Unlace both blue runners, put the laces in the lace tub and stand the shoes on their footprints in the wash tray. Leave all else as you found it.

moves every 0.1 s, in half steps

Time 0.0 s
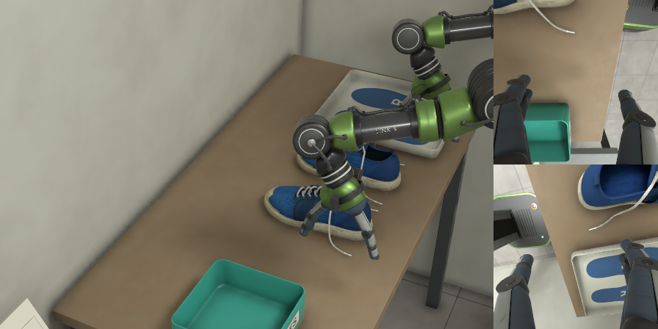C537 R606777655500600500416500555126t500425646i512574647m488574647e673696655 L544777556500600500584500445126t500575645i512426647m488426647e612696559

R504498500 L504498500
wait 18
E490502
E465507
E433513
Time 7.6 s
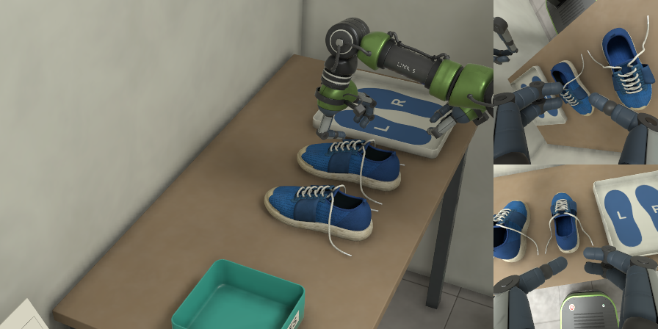C537 R601766635442574535552500585021t500480629i512519631m488519631e727710646 L553755616537591520420542456034t500526629i512475630m488475630e622703570

B526553517
B527555518
B527554517
B525550516
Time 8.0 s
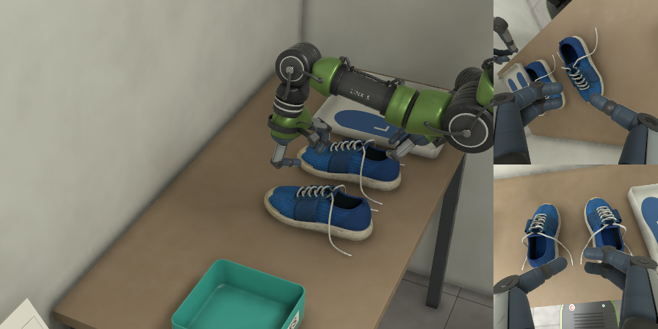C537 R575767615441574532548499588021t500480629i512519631m488519631e703710633 L528756593536590522423543453034t500526629i512475630m488475630e601703552

B521543514
B516532510
B510520506
hold
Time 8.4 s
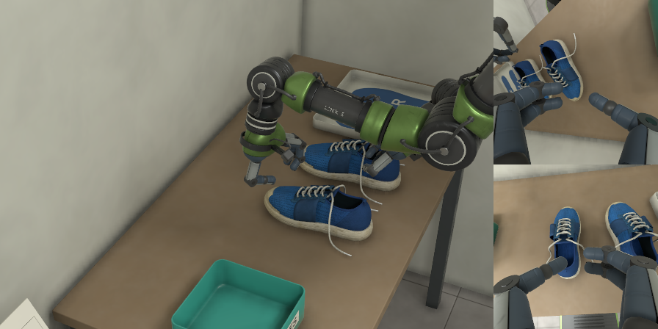C537 R563767604441574531545499589021t500480629i512519631m488519631e688710625 L516756581536590523424543451034t500526629i512475630m488475630e589703540

hold
hold
hold
hold
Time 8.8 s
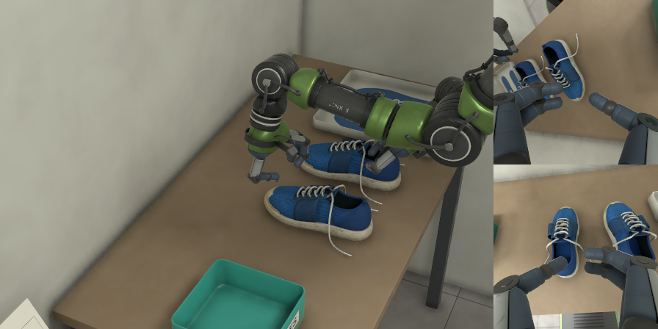C537 R565766605440574531545500589021t500480629i512519631m488519631e688710625 L518755583535591523424542450034t500526629i512475630m488475630e589703540

hold
hold
hold
hold
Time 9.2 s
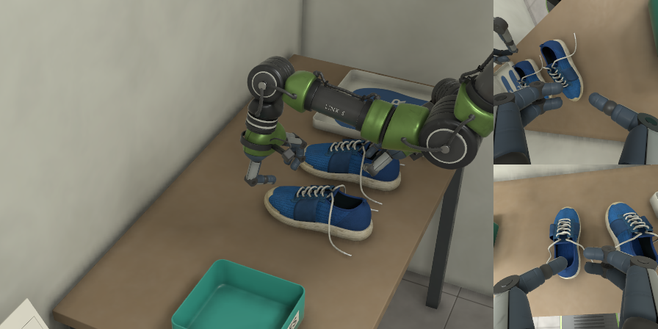C537 R563767604440574531545500589021t500480629i512519631m488519631e687710625 L517755582536591523424542451034t500526629i512475630m488475630e588703540

hold
hold
hold
hold
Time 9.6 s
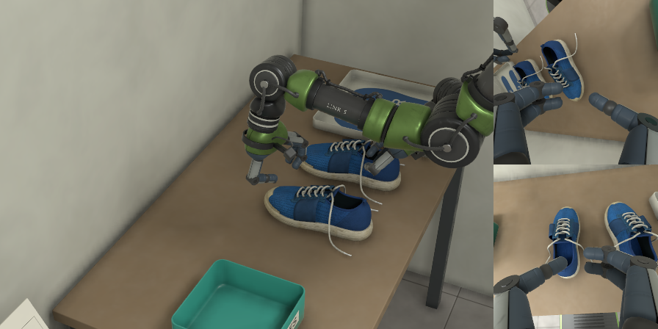C537 R564767605440574531545500589021t500480629i512519631m488519631e688710625 L517755582535591523424542451034t500526629i512475630m488475630e589703540

R499506498
R488538499
R477576502499498498500
R471598504498498496500
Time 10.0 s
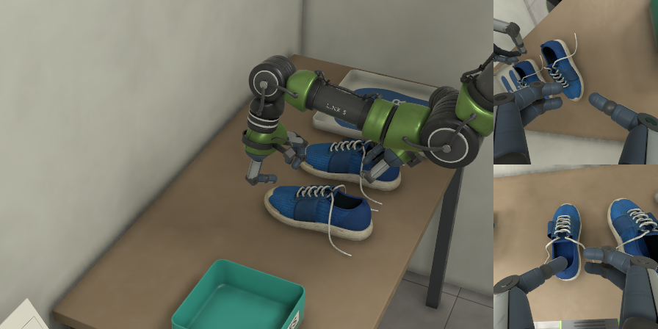C537 R562772605440574531545500589021t500480629i512519631m488519631e685710624 L517755582535591523424542451034t500526629i512475630m488475630e588703540

R473602508
R478590510497500497500
R482578513
R484562514501500502500
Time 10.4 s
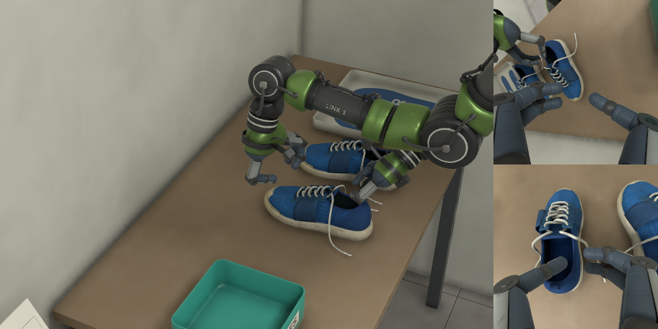C537 R557788606442576529545500589021t500480629i512519631m488519631e676711622 L517755582535591523424542451034t500526629i512475630m488475630e589703540

R484550514502500504500
R490534511
hold
R499506503501500502500
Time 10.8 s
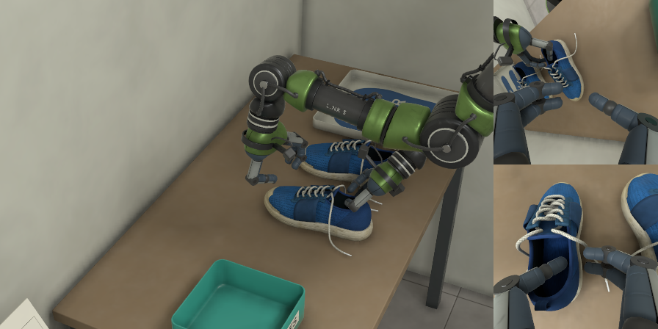C537 R555794608440575530545500589021t500480629i512519631m488519631e672711621 L517755582535591523424542451034t500526629i512475630m488475630e589703540

R502500499
hold
hold
Rt500505500i500495500m500495500
hold
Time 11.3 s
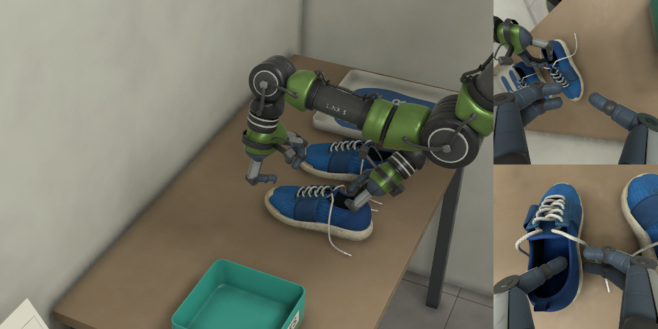C537 R555794608440574530545500589021t500480629i512518631m488518631e672711621 L517755582535591523424542451034t500526629i512475630m488475630e589703540

Rt500505500i500495500m500495500
Rt500505500i500495500m500495500
Rt500505500i500495500m500495500
Rt500505500i500495500m500495500
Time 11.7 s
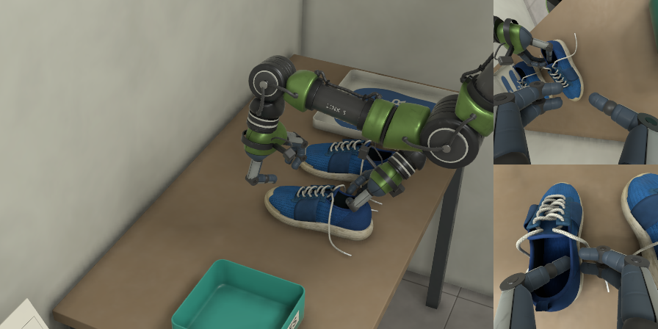C537 R555794608440574530545500589007t500487630i512512631m488512631e672711621 L517755582535591523424542451034t500526629i512475630m488475630e589703540

Rt500505500i500495500m500495500
Rt500499500i500495500m500500499
Rt500501499i500498500m500499499
Rt500507495i500497497m500494496
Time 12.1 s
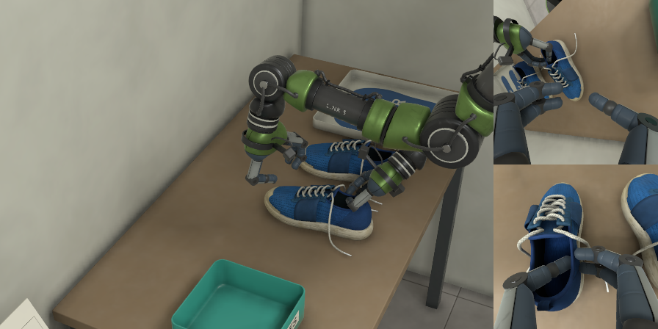C537 R555794608440574530545500589002t500489630i512507631m488510631e672711621 L517755582535591523424542451034t500526629i512475630m488475630e589703540

Rt500514490i500493494m500489494
Rt500515489i500491493m500488493
Rt500514490i500491494
Rm500488494
Rt500515489i500490494m500487493
Ri500489493
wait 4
R503488501500498500500
R503474503500494500500
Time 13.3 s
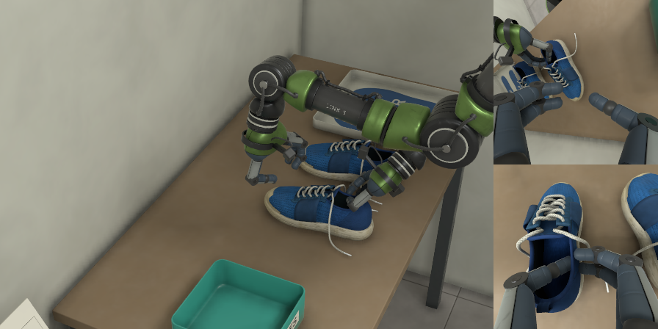C537 R555794608440575530545500589001t500490629i512506630m488510630e672711621 L517755582535591523424542451034t500526629i512475630m488475630e589703540

R507464506500484500500
R511468510500472500500
R513476514501462502500
R514484516501454502500
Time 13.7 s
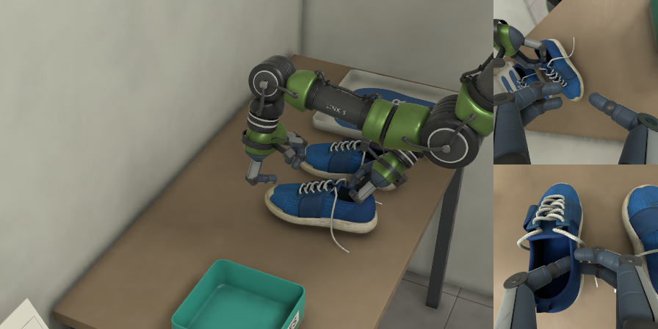C537 R557789609438575522533499594001t500490629i512506630m488510630e675711621 L517755582535591523424542451034t500526629i512475630m488475630e589703540

R509488516499450503500
R509494516499448503500
R507496516499448503500
R507498515499448503500
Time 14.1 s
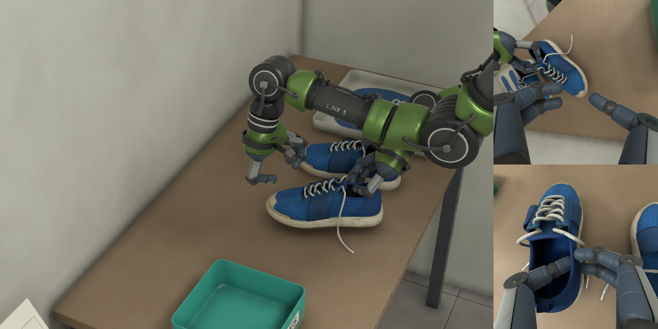C537 R558788611433575504506500600001t500490629i512506630m488510630e675711621 L517755582535591523424542451034t500526629i512475630m488475630e589703540

R504496514500450500500 L516508510
R501496513500450500500 L539524533502500499500
R499498513500450500500 L563542553503500497500
R499498512500448500500 L575552565
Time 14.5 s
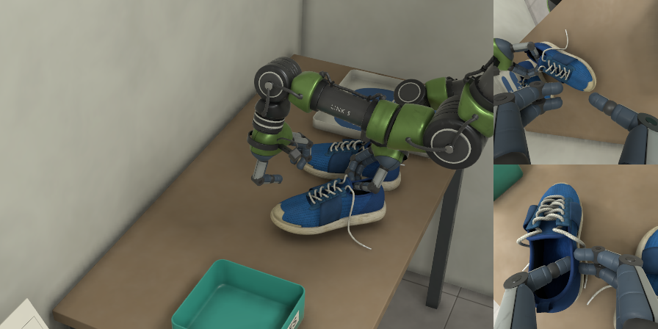C537 R558788613435574485478500598001t500490629i512506630m488510630e668711622 L521758586536590523424543451034t500526629i512475630m488475630e591704540

R498504510500452500500 L580554569503500497500
R497514508500460500500 L582556570503500497500
R498528505500472500500 L582556570503500497500
R499542503500482500500 L581556569503500497500
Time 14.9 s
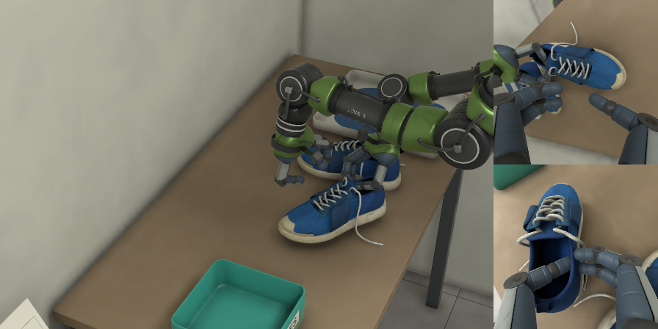C537 R557790614440574471456500590001t500490629i512506630m488510630e657709626 L534767597538589524425545451034t500526629i512475630m488475630e597705542

R500540500500490500500 L569546557503500497500
R502528499 L545530537
hold
hold
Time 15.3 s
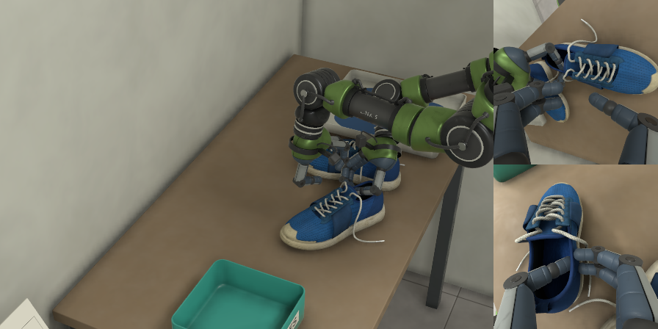C537 R557794614441574468452500588001t500490629i512506629m488510630e652708627 L543773604539589525426546452034t500526629i512475630m488475630e599705543

hold
hold
R504514500500500500500
hold
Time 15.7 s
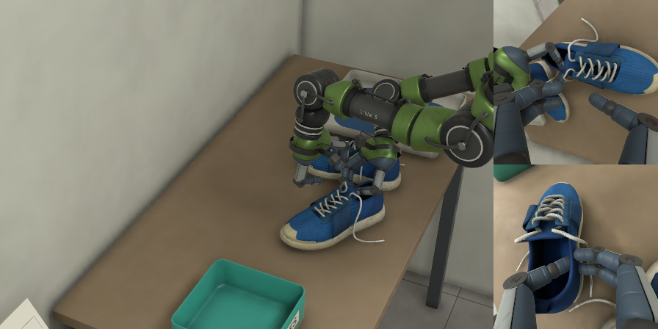C537 R557794614442574468452500588001t500490628i512506629m488509630e652708627 L543774605539588526426547452034t500526629i512475630m488475630e599705544

hold
hold
L512522492512496508500t500498500i500502500m500502500
L520546487524494515500t500489500i500511500m500511500
L528560485530494517500t500498499i500502500m500502500
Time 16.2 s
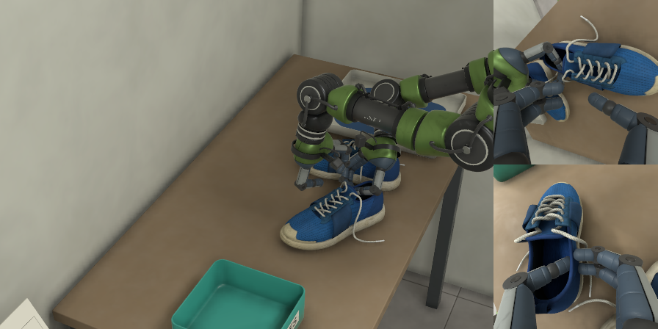C537 R557794614442574467452500587001t500490628i512506629m488509629e652708627 L544776604536588530425547453029t500524630i512477631m488477631e602707541

R505512498 L527558492524494515500t500492496i500506498m500506498
L522552505516496510500t500495500i500505500m500505500
L519546513t500496501i500505500m500505500
L512532512t500498502i500504501m500504501
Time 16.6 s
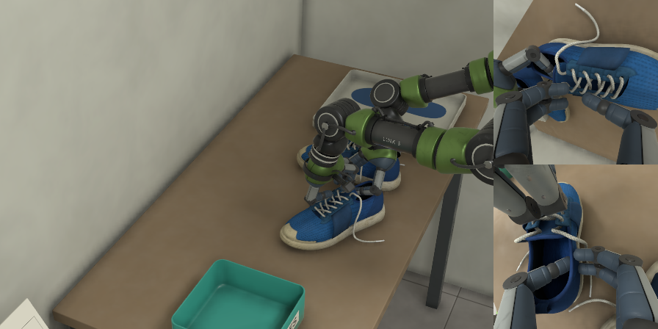C537 R557794614442574468452500588001t500490628i512506629m488509630e652708628 L547784604530587540423547456017t500517628i512483630m488483630e609709535

Lt500498499i500502499m500502499
Lt500492496i500507497m500507497
L506506504t500500501i500501500m500501500
Lt500495498i500505498m500505498
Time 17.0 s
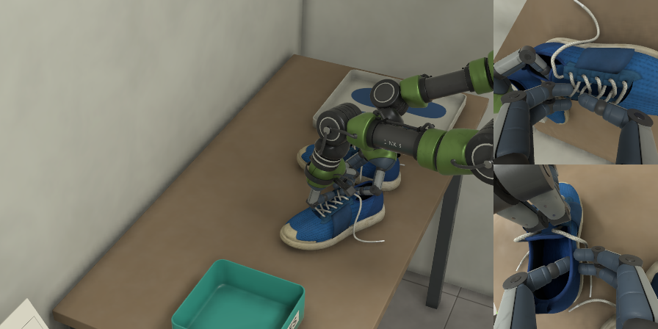C537 R557794614442574468452500587001t500490628i512506629m488509630e652708628 L548787605529587541423546456006t500511626i512489629m488489629e609709535

Lt500504504i500498502m500498502
Lt500501502i500500501m500500501
Lt500499501i500502500m500502500
Lt500494497i500506497m500506497
L502504504t500488493i500511494m500511494
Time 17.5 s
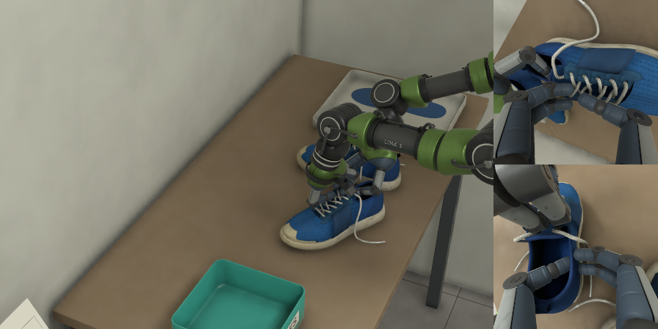C537 R557794614442574468452500588001t500490628i512506629m488509630e652708628 L548787605529587541423546456004t500511626i512490629m488490629e609709535

Lt500505504i500503502m500503502
L502500504i500501503m500501503
Li500501504m500501504
Li500503501m500503501
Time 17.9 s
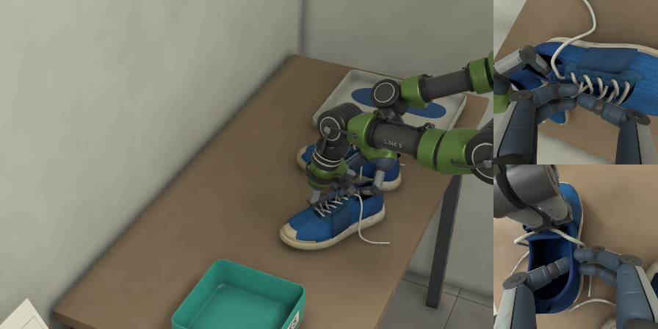C537 R557794614442574468452500588001t500490628i512506629m488509630e652708628 L548787605529587541423546456000t500510626i512494630m488495630e609709535

Li500505500m500505500
Lt500502502i500501499m500501499
Lt500495498i500506496m500505496
Lt500489494i500510493m500509493
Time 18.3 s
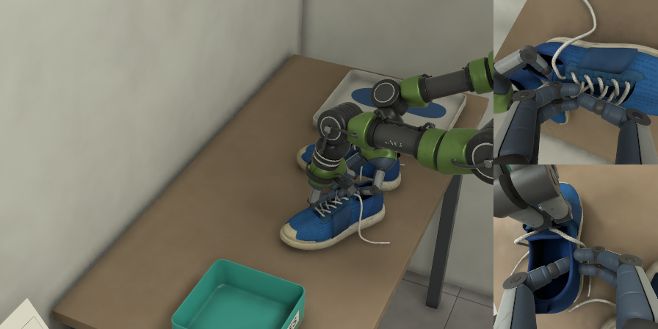C537 R557794614442574468452500588001t500490628i512506629m488509630e652708628 L548787605529587541423546456000t500510626i512497630m488498629e609709536

Lt500487492i500512492m500511493
hold
hold
Li500512493
hold
hold
hold
L502498499t500489493
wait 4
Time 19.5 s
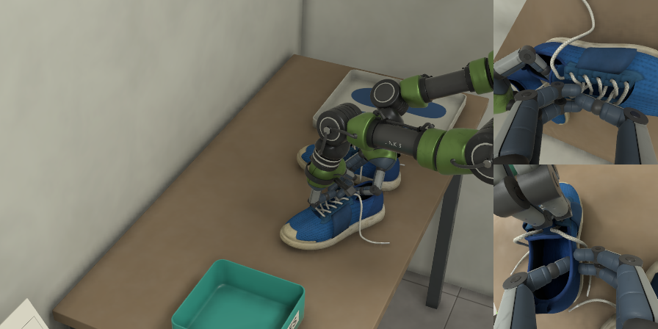C537 R557794614442574468452500588001t500490628i512506629m488509630e652708627 L548787605529587541423546456000t500508625i512499629m488503627e609709535

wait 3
L500496500
L499496498
L498494496m500507496
L498492495t500489493
L497492493
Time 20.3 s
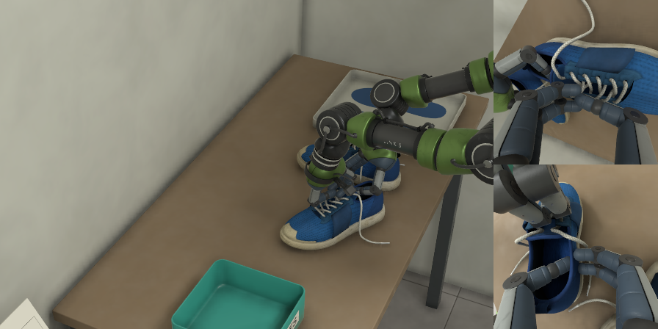C537 R557794614442574468452500588001t500490628i512506629m488509630e652708627 L548787605529587541423546457000t500507625i512498630m488503627e609709535

L496492491i500512492
L497492488t500488493
L498490486m500508495
L498488481
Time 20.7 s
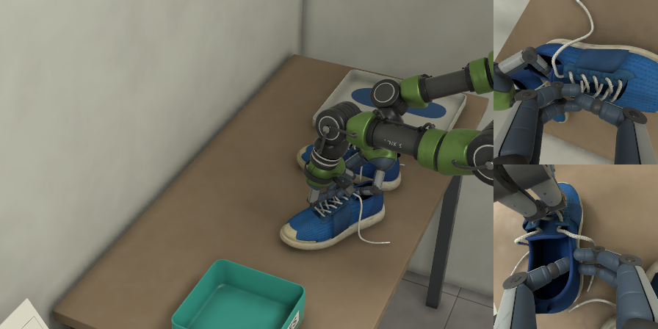C537 R557794614442574468452500588001t500490628i512506629m488509630e652708627 L547785603529587541423546456000t500507626i512498630m488503628e609709534

L501486478i500513491
L503486472t500488492
L502488475
hold
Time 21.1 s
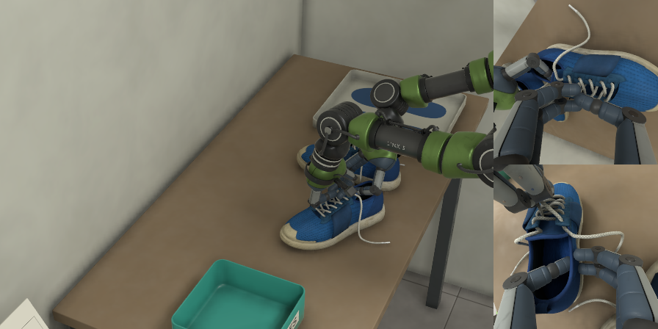C537 R557794614442574468452500588001t500490628i512506629m488509630e652708627 L547784599529587541423546456000t500507626i512498631m488503628e612710532

Li500514491m500509494
L500496496
Lt500488492
Li500514490
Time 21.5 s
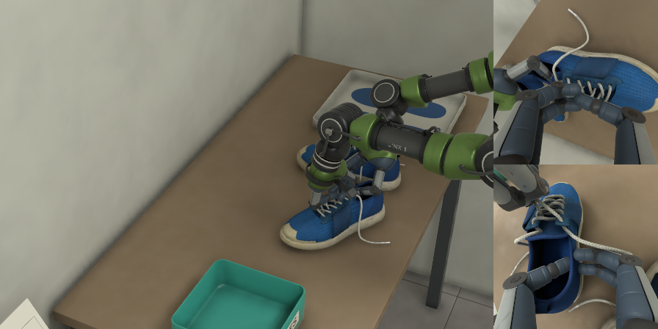C537 R557794614442574468452500588001t500490628i512506629m488509630e652708627 L548783598529586541423546456000t500506626i512498632m488503628e612710532

hold
hold
hold
hold
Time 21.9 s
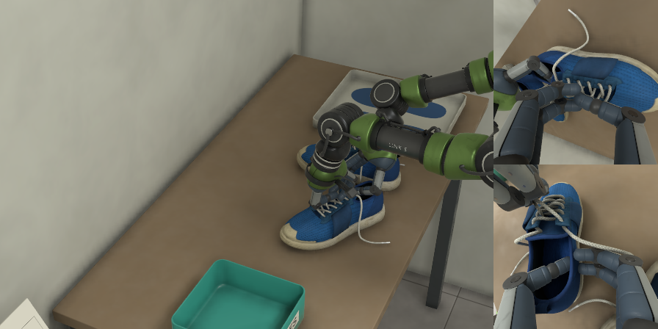C537 R557794614442574468452500588001t500490628i512506629m488509630e652708627 L548783598529587541423546456000t500506626i512498632m488503628e612710532

hold
hold
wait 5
Lt500493494i500508492m500503496
Lt500506500i500492499m500489501
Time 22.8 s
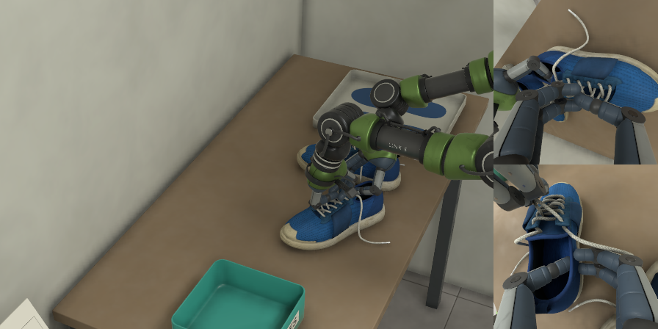C537 R557794614442574468452500588001t500490628i512506629m488509630e652708627 L548783598529587541423546456000t500506626i512498632m488503628e612710532

Lt500517503i500480499m500477503
Lt500519504m500480502
L500500500t500516503i500483500m500483501
Lt500508501i500490500m500489500
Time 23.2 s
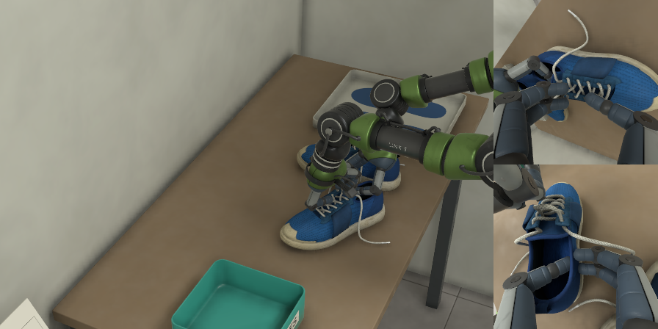C537 R557794614442574468452500588001t500490628i512506629m488509630e652708627 L547783598529587541423546456021t500521629i512482631m488484631e612710532

Lt500503500
hold
Lm500498500
hold
L503500501
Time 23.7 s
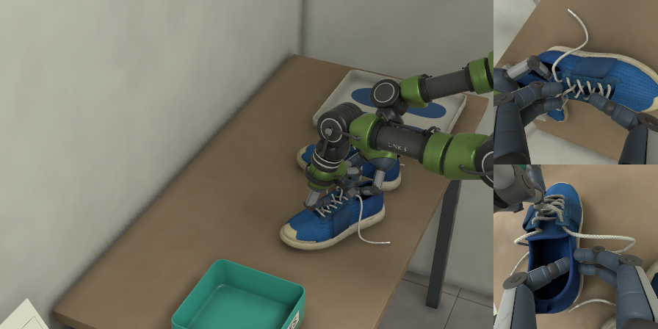C537 R557794614442574468452500588001t500490628i512506629m488509630e652708627 L547783598529587541423546456034t500526629i512475630m488475631e612710532

L504498505
L505488502
L506476499
L502464499497502499500
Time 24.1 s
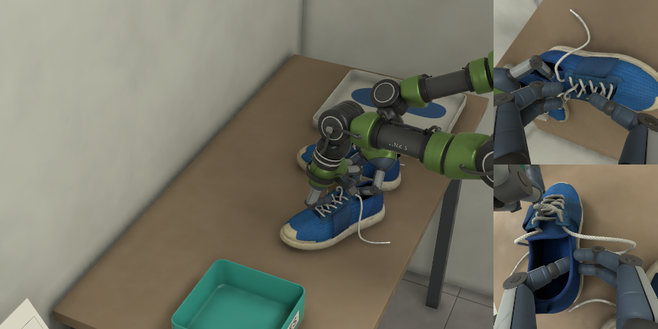C537 R557794614442574468452500588001t500490628i512506629m488509630e652708627 L548782599529587541423546456034t500526629i512475630m488475631e612710531

L495460502494504496500
L484464514486508493500
L477472528480512489500
L474480540472516486500
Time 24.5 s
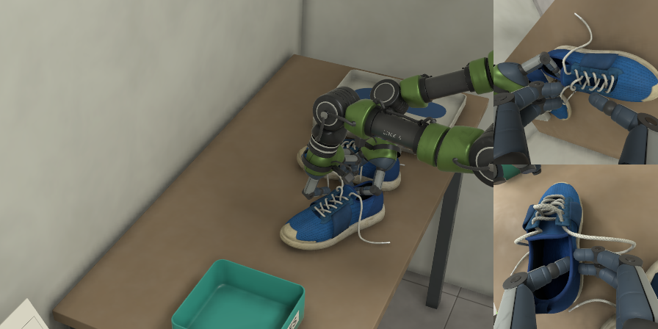C537 R557794614442574468452500588001t500490628i512506629m488509630e652708628 L546776600533588535423546457034t500526629i512475630m488475631e608709535

L472484545469518485500
L479486536475514487500
L488490521
L495496509494504496500
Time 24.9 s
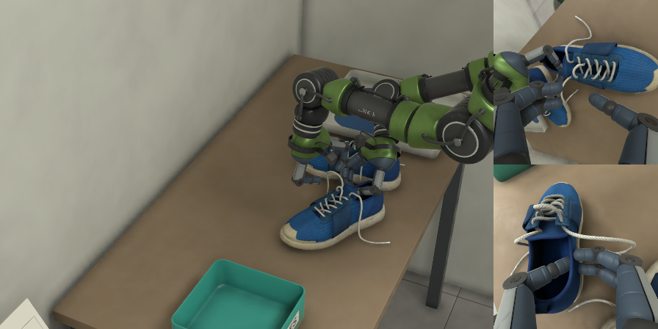C537 R557794615442574467452500587001t500490628i512506629m488509630e652708627 L543774606541589519422545456034t500526629i512475630m488475631e597704546

hold
hold
hold
L511506495504492514500t500493500i500507500m500505500
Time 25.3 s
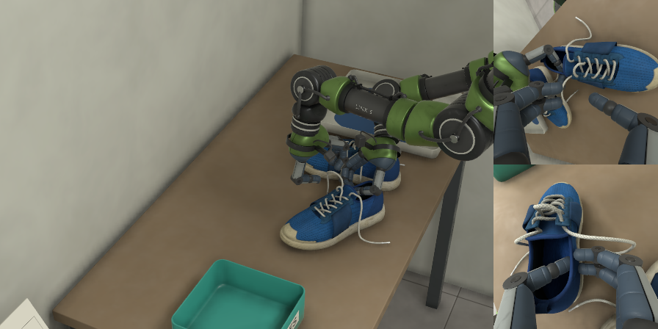C537 R557794614442574468452500588001t500490628i512506629m488509630e652708627 L542774606542589518422546456034t500526629i512475630m488475631e597704547

L521512493505484526500t500490500i500510500
L530518489507478536500t500495500i500505500m500505500
L531520491508476538500t500495500i500505500m500505500
L528526494508480532500i500503500m500505500
